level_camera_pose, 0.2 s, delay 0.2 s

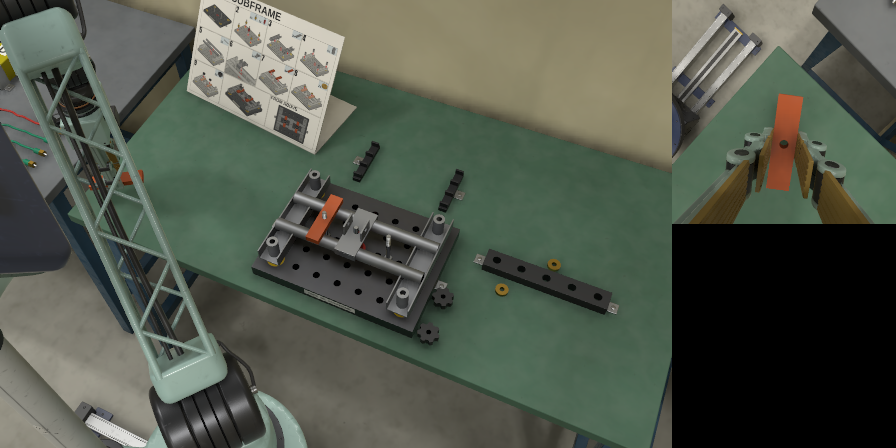R -569 1287 1058, 0 100 1, -16 -1 99, 29. Base. Camera 1368, -3 82 57, 100 4 0
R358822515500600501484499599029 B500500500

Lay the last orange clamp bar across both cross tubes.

R376805509500600500473500596018
